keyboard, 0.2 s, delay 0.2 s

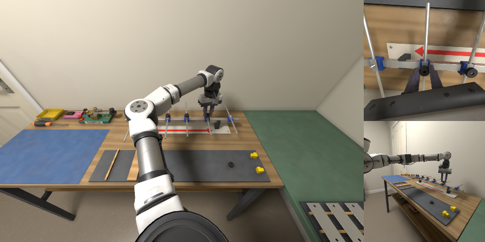R 142 455 564, 1 100 -1, -96 1 -28, 24. Base. Head 0 42. Camera 1368, 0 67 74, 100 0 0

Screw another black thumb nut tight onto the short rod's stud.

> e18 z15
